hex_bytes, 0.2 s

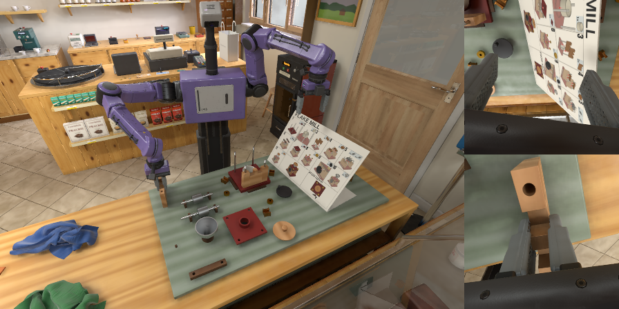R -314 729 761, 0 100 0, -96 0 -29, 20. L 326 437 913, 0 100 0, 98 0 18, 94. Base. Camera 816, 0 59 81, 100 1 0

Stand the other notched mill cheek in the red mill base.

7EC7576C98007FE725FFF800800800800800800000800800800
